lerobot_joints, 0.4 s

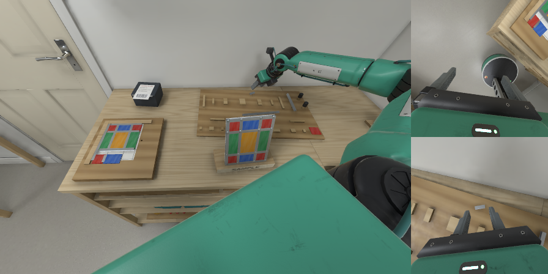R joints 99 81 -110 91 -96 49 15, 620 -608 74, 50 -2 -87, -4 -100 0, 45. L joints 126 83 -100 127 110 -108 47, 384 401 274, 0 0 -100, 0 -100 0, 110. Torso joints 585. Base. Head -28 52. Camera 120 -36 549, 54 -29 -79, -47 -88 0
{"right_j1.pos": 98.6, "right_j2.pos": 80.9, "right_j3.pos": -110.1, "right_j4.pos": 90.5, "right_j5.pos": -96.5, "right_j6.pos": 48.9, "right_j7.pos": 15.0, "right_grip.pos": 41, "left_j1.pos": 126.5, "left_j2.pos": 82.8, "left_j3.pos": -100.0, "left_j4.pos": 127.0, "left_j5.pos": 110.0, "left_j6.pos": -107.8, "left_j7.pos": 47.0, "left_grip.pos": 100, "t1.pos": 584.5, "forward.pos": 0.0, "left.pos": 0.0, "turn_left.pos": 0.0, "pan.pos": -28.0, "tilt.pos": 51.8}

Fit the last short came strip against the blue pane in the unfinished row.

{"right_j1.pos": 95.2, "right_j2.pos": 77.0, "right_j3.pos": -110.8, "right_j4.pos": 86.0, "right_j5.pos": -95.4, "right_j6.pos": 45.0, "right_j7.pos": 14.7, "right_grip.pos": 36, "left_j1.pos": 126.5, "left_j2.pos": 82.8, "left_j3.pos": -100.0, "left_j4.pos": 127.0, "left_j5.pos": 110.0, "left_j6.pos": -107.8, "left_j7.pos": 47.0, "left_grip.pos": 100, "t1.pos": 584.5, "forward.pos": 0.0, "left.pos": 0.0, "turn_left.pos": 0.0, "pan.pos": -28.0, "tilt.pos": 51.8}
